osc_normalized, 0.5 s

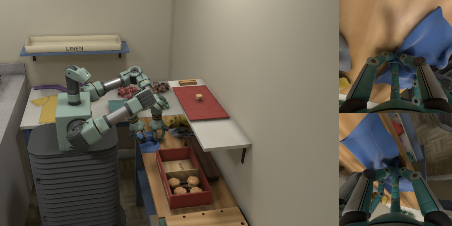R 400 59 21, 37 0 -93, -46 87 -18, 1, tips 0 -11 145, 2 3 145, -10 6 144. L 487 57 17, 4 -1 -100, -50 -86 -2, 11, tips 0 11 148, 10 -6 148, -14 -9 148. Base. Camera 127 -1621 1156, 22 85 -49, 97 -22 4

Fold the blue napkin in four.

[0.000, 0.000, 0.000, 0.000, 0.000, 0.000, 0.82, 0.000, 0.000, 0.000, 0.000, 0.000, 0.000, 0.000, 0.000, 0.000, 0.000, 0.000, 0.000, 0.000, 0.000, 0.000, 0.79, 0.000, -0.152, -0.079, -0.150, 0.083, -0.130, 0.143, 0.086, -0.111, 0.000, 0.000, 0.000]
